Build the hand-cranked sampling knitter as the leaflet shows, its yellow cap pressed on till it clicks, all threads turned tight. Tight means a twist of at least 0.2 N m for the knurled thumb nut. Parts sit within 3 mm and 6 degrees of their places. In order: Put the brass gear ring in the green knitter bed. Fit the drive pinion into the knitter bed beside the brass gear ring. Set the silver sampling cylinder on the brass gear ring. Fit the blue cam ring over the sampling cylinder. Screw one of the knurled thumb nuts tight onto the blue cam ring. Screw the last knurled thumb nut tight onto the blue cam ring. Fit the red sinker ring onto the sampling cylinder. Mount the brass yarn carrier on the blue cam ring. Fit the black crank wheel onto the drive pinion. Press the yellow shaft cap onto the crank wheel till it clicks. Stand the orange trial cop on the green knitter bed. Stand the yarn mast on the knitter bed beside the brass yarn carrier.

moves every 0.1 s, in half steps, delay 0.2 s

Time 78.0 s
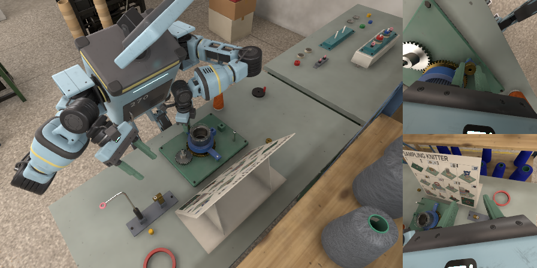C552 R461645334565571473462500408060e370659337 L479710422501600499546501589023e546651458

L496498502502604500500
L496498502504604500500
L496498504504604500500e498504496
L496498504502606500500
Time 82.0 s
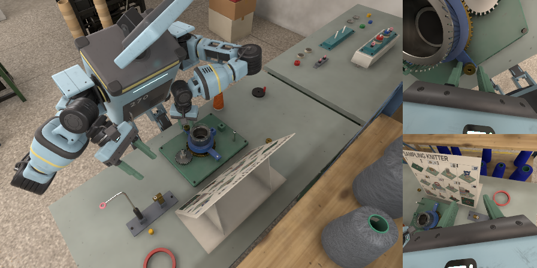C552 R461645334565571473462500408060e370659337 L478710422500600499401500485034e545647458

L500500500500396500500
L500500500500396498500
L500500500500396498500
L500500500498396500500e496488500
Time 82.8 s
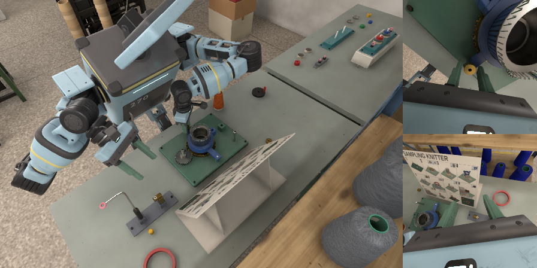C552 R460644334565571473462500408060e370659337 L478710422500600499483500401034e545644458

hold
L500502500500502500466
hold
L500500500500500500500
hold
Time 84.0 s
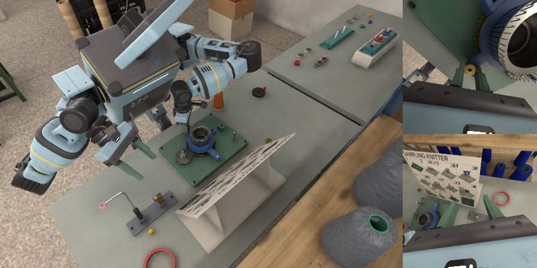C552 R461645334565571473462500408060e370659337 L478710422500600500476500403023e545644458

L500498500502604500500e502504500
L500498500502604500500
L500498498502604500500
L500498498502604500500e502504500
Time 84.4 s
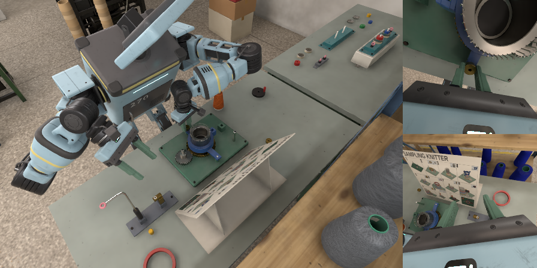C552 R461644334565571473462500408060e370659337 L478710422501600499423500436023e545646458

L498498498502604500500
L498498498500604500500
L498498498500604502500
L498498498502604502500e500502500
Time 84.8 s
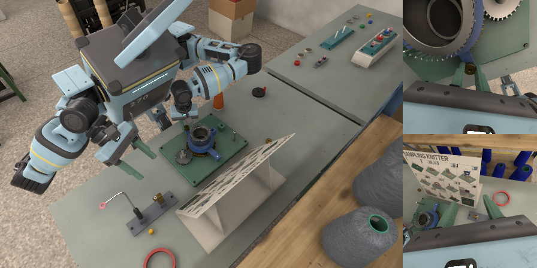C552 R461645334565571473462500408060e370659337 L478710422501600500402501519023e545648458

L496498498502604502500
L496498498500604502500
L496498500500604502500
L496498500502606502500e498504498
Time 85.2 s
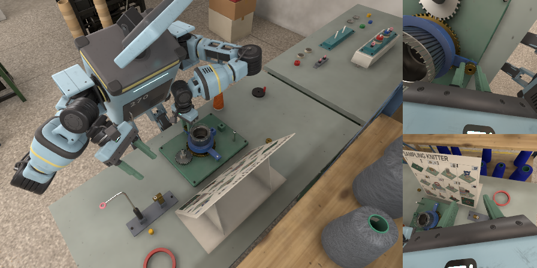C552 R461645334565571473462500408060e370659337 L479710422501600500436501577023e546649458

L496498500502606502500
L496498500502604502500
L496498500502604502500e500502500
L496498502502604502500
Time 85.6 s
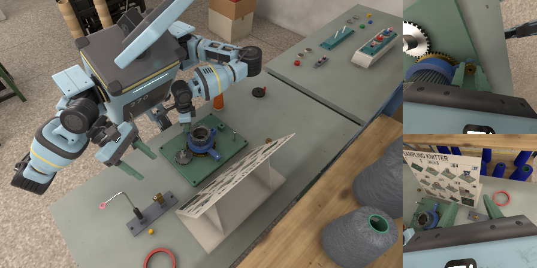C552 R461645334565571473462500408060e370659337 L479710422501600499509501600023e546651458

L496498502502604500500
L496498502502606500500
L496498502502606500500e496500496
L496498502502604500500
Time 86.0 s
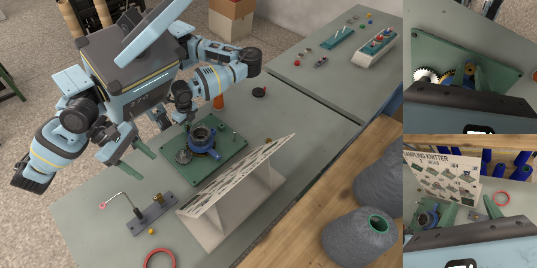C552 R461645333565571473462500408060e370659337 L479711422501600499577500564023e546652458

L496498504504604500500
L498498504504604500500
L498498504502604500500e498500498
L498498502502604500500
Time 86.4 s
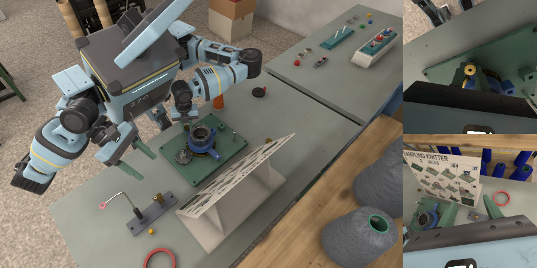C552 R461645333565571473462500408060e370659337 L478711422500600499600500491023e546653458

L498498502502606500500
L498498502502582500500
L500498502502540500500
hold
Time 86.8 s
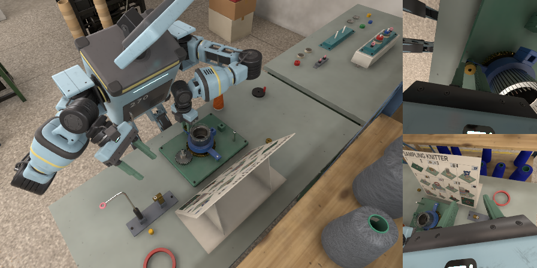C552 R461645334565571473462500408060e370659337 L478711422500600499565499424023e546654458

hold
hold
L500498502500498500511
hold
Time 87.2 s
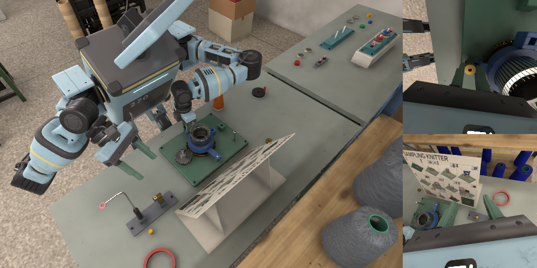C552 R461645333565571473462500408060e370659337 L478711422500600499557499418023e546654458

hold
hold
L500500500502478500500e500492500
L500500500502436498500
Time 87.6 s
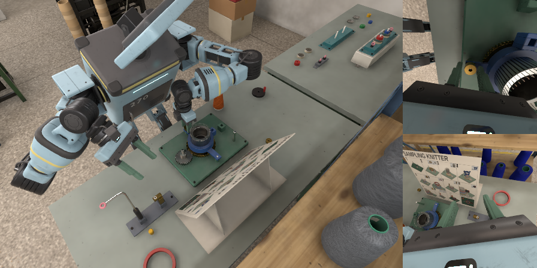C552 R461645334565571473462500408060e370659337 L478710422500600499558499419034e546654458

L500500500500406498500
L500500500498396500500
L500500500498396500500e498492500
L500500500500396500500
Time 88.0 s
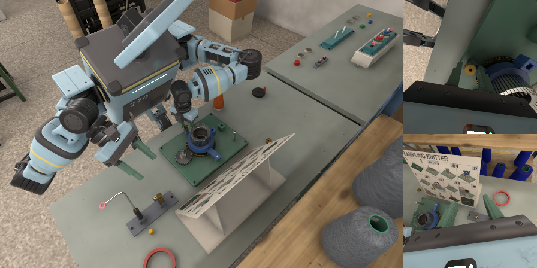C552 R460645333565571473462500408060e370659337 L478710422500600499594499467034e546653458

L500500500500396500500
L500500500500396500500
L500500500500396500500e502492502
L500500500500396500500
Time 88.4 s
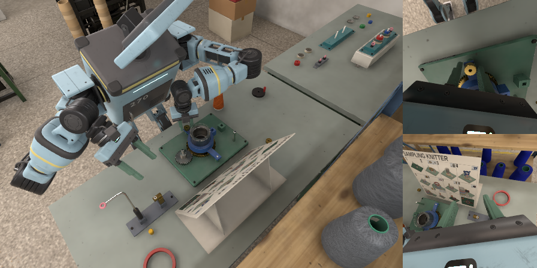C552 R460645334565571473462500408060e370659337 L478710422500600500586500551034e546652458

L500500500498396500500
L500500500498396500500e498494500
L500500500500396500500
L500500500500396500500
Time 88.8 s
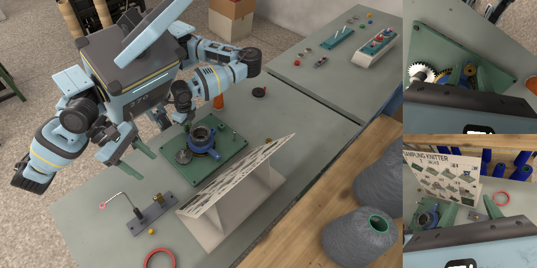C552 R461645334565571473462500408060e370659337 L478710422500600499524501597034e546651458

L500500500500396500500e498492500
L500500500500396500500
L500500500500396500500
L500500500500396498500e498492498
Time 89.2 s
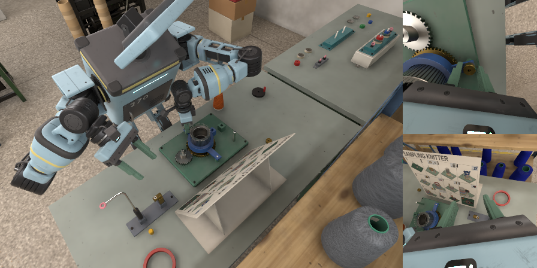C552 R461645334565571473462500408060e370659337 L478710422500600500449500586034e546649458

L500500500500396498500
L500500500498396500500
L500500500498396500500e500490502
L500500500500396500500
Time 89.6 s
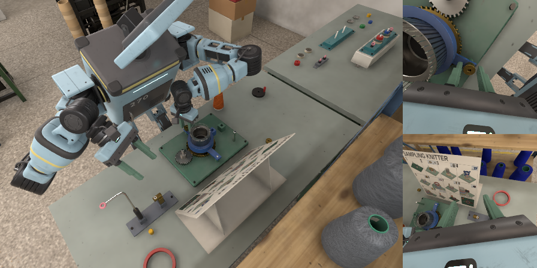C552 R460645333565571473462500408060e370659337 L478710422500600500406501534034e545648458

L500500500500394500500
L500500500500396500500
L500500500500396500500e498490500
L500500500500396500500
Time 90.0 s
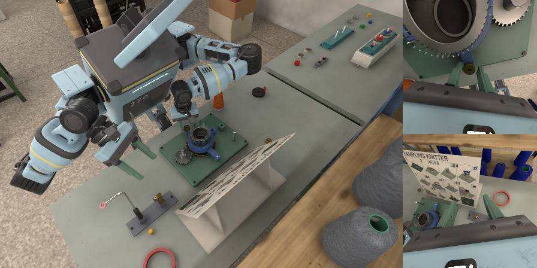C552 R460645333565571473462500408060e370659337 L478710422500600500410500457034e545647458

L500500500500396498500
L500498500500396498500e496486498
L500500500500418500500
L500500500500462500500
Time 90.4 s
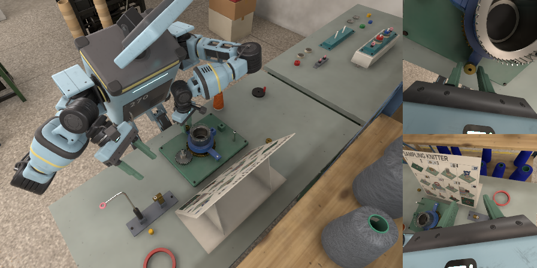C552 R461645334565571473462500408060e370659337 L478710422501600500466500406034e545645458

L500500500500490500500
hold
hold
L500500500500502500466
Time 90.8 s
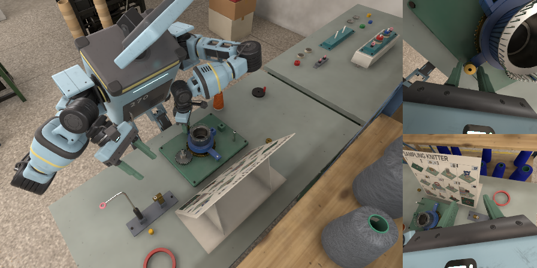C552 R461645334565571473462500408060e370659337 L478710422500600500484500401034e545644458

hold
hold
hold
hold
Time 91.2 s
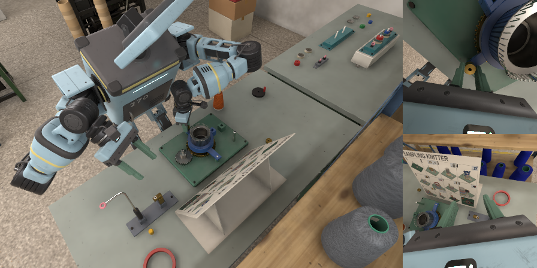C552 R461645334565571473462500408060e370659337 L478710422500600500483500401023e545644458

hold
L500500500500522500500
L500500500500564500500
L500500500500594500500
L500500500500604500500e500502500
L500500500500604500500
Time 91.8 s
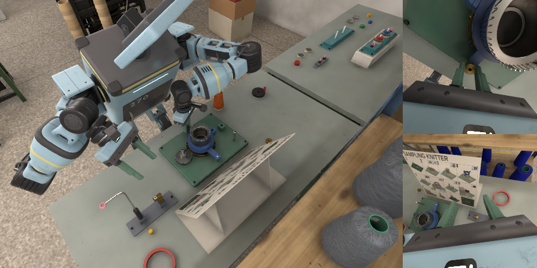C552 R461645334565571473462500408060e370659337 L478710422500600500445500417023e545646458

L500500498500604500500
L500500498502604500500
L498500498502604500500
L498500498502604500500e500502498
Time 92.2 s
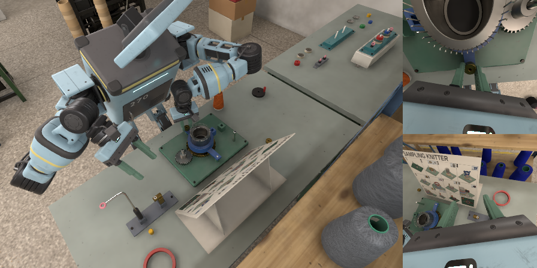C552 R461645334565571473462500408060e370659337 L478710422501600499402501480023e545647458

L498500498500606502500
L498500498500606502500
L496500498502604502500
L496498498502604502500e498502498
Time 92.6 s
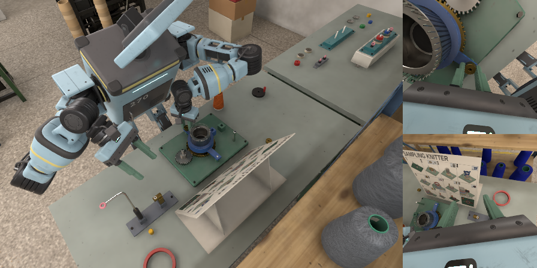C552 R461645334565571473462500408060e370659337 L479710422501600499423501563023e546648458

L496498498502604502500
L496498500502604502500
L494498500502604502500
L494498500502604502500e500504498
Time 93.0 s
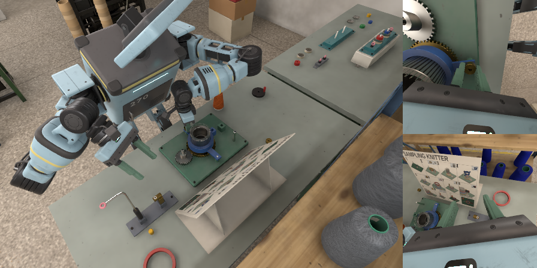C552 R461645334565571473462500408060e370659337 L479710422501600499480501598023e546650458

L494498500502606502500
L494498502502606502500
R498498500 L496498502502604502500e500506500
L496498502502604500500
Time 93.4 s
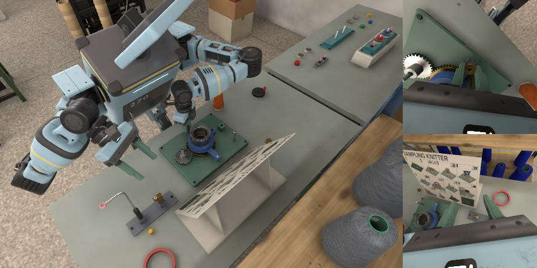C552 R461645333565571473462500408060e370659337 L479710422501600499555501583023e546651458

L496498502502604500500
L496498504504606500500e496500496
L496498504504606500500
L498498504502604500500
